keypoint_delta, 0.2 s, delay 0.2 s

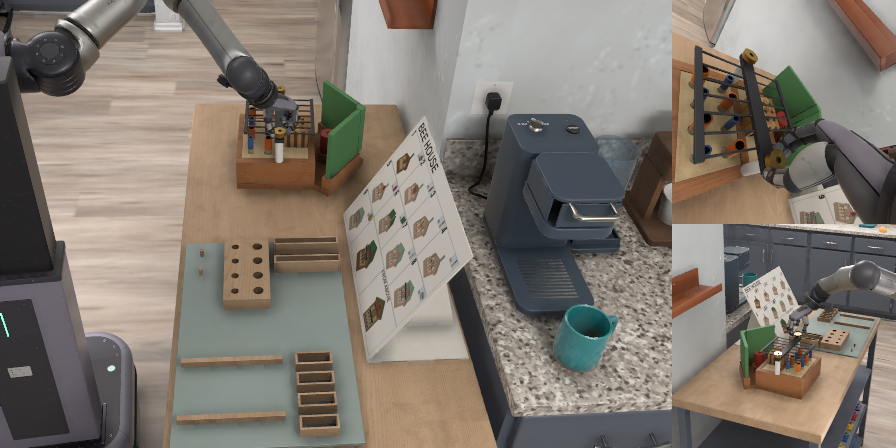R -69 920 1385, 1 100 0, 77 0 64, 22, tips 13 21 105, 20 56 106, 5 56 106, -8 34 55. Base. Camera 1897, 4 65 76, 100 -6 0

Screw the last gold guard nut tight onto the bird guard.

R500501500507500518489501483t502518494i499492497m500492496r500500496 B500500500
